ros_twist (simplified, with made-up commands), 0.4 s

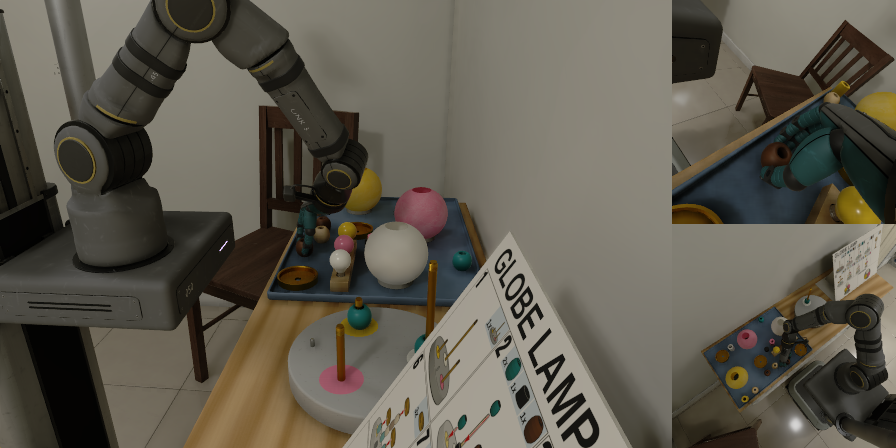R 311 173 27, -24 -7 -97, -31 95 0, 26, tips 13 18 104, 18 57 105, 3 58 105. Base. Camera 479 -659 410, -12 92 -38, 99 12 -3

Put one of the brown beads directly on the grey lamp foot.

twist: {linear: {x: 0.008, y: -0.002, z: 0.052}, angular: {x: 0.00, y: 0.00, z: -0.07}}
gripper: {position: 0.011}
thumb: {thumb_x: 0.000, thumb_y: 0.012, thumb_z: -0.005}
index: {index_x: -0.002, index_y: -0.012, index_z: -0.004}
middle: {middle_x: -0.001, middle_y: -0.007, middle_z: -0.001}
cmd_vel: {linear: {x: 0.000, y: 0.000}, angular: {z: 0.000}}
